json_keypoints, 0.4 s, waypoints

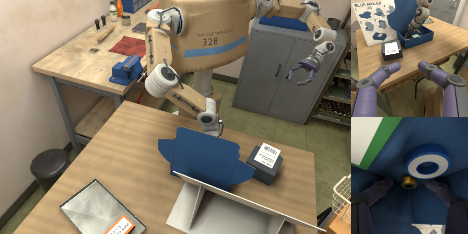R 523 -266 22, 56 -10 -82, 17 99 0, 54, tips 0 -36 146, 0 35 147. L 377 231 254, 20 -92 -34, -98 -21 0, 28, tips 0 22 146, 0 -23 146. Base. Camera 915 -735 887, -62 39 -68, 50 86 4
{"right": {"points": [455.3, -254.3, 120.2, 516.8, -302.4, 21.9, 529.3, -229.8, 21.8], "thumb": [0.0, -35.7, 145.9], "index": [0.0, 34.5, 146.7]}, "left": {"points": [353.0, 341.1, 295.3, 353.3, 225.8, 254.2, 400.2, 236.0, 253.9], "thumb": [0.0, 22.1, 145.7], "index": [0.0, -22.5, 146.2]}, "base": [0.0, 0.0, 0.000]}

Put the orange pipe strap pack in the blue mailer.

{"right": {"points": [454.8, -254.5, 126.5, 516.1, -303.9, 28.2, 529.0, -228.8, 28.0], "thumb": [0.0, -36.9, 145.8], "index": [0.0, 36.5, 146.5]}, "left": {"points": [352.9, 340.9, 295.4, 353.2, 225.7, 254.2, 400.2, 235.9, 254.0], "thumb": [0.0, 22.3, 145.4], "index": [0.0, -22.6, 146.2]}}
